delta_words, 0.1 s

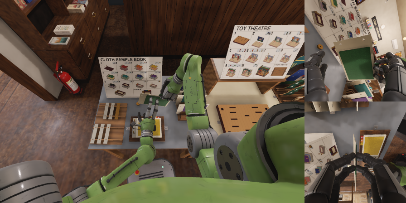R 72 612 390, -34 94 -1, 1 0 -100, 0, tips 18 -6 146, 18 7 145, -18 6 146, -18 -6 146. L -28 649 335, -1 12 99, 46 -88 11, 126, tips 18 81 143, 18 -81 142, -18 -81 143, -18 81 143. Base. Head -10 60. Camera 1639, 0 87 50, 100 0 0

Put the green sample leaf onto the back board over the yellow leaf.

R right 0 tipaway 0t500510495i500482490m500480489r500517492 L right 6 up 7 away 4 tipaway 6 ccw 1 tipright 6t500499500i500500500m500501501r500500501 B500500500
